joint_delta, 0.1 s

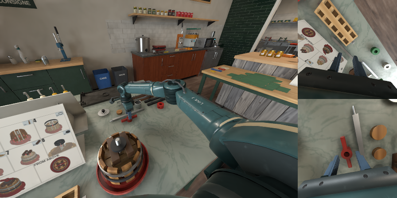R joints 85 19 -102 49 95 -77 -58, 609 -181 51, -1 0 -100, 100 -3 -1, 50. L joints 116 86 -97 118 -79 106 68, 338 398 252, 0 0 -100, -57 82 0, 35. Torso joints 403. Base. Camera 105 -45 529, 71 -42 -57, -51 -86 0

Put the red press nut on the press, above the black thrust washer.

R500500499504496504507500 L500500500500501501500500
